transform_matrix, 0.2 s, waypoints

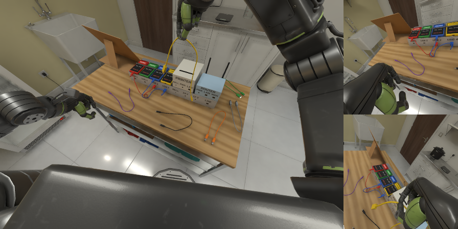R 500 31 426, -5 18 -98, 96 27 0, 0, tips 18 38 107, 19 51 108, 7 45 64, -10 43 56, -22 42 52. L 330 369 197, 10 -23 -97, -91 -42 0, 10, tips 18 -29 107, 18 -65 108, 6 -43 74, -10 -40 66, -22 -39 60. Base. Head 7 57. Camera 91 7 603, 54 7 -84, 12 -99 0
right matrix: -0.260 0.964 -0.054 0.500 0.947 0.266 0.181 0.031 0.189 -0.004 -0.982 0.426; gripper: 0.000; thumb: 0.018 0.038 0.107; index: 0.019 0.051 0.108; middle: 0.007 0.045 0.064; ring: -0.010 0.043 0.056; little: -0.022 0.042 0.052
left matrix: 0.411 -0.906 0.103 0.330 -0.877 -0.423 -0.227 0.369 0.249 0.003 -0.968 0.197; gripper: 0.010; thumb: 0.018 -0.029 0.107; index: 0.018 -0.065 0.108; middle: 0.006 -0.043 0.074; ring: -0.010 -0.040 0.066; little: -0.022 -0.039 0.060
base: 0.000 0.000 0.000
head: 0.122 0.991

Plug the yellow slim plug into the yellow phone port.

right matrix: -0.260 0.964 -0.054 0.501 0.947 0.266 0.179 0.032 0.187 -0.005 -0.982 0.425; thumb: 0.018 0.043 0.104; index: 0.020 0.047 0.106; middle: 0.007 0.045 0.063
left matrix: 0.410 -0.906 0.103 0.331 -0.877 -0.423 -0.229 0.370 0.251 0.004 -0.968 0.196; ring: -0.010 -0.040 0.067; little: -0.021 -0.039 0.060
base: -0.001 -0.007 0.001
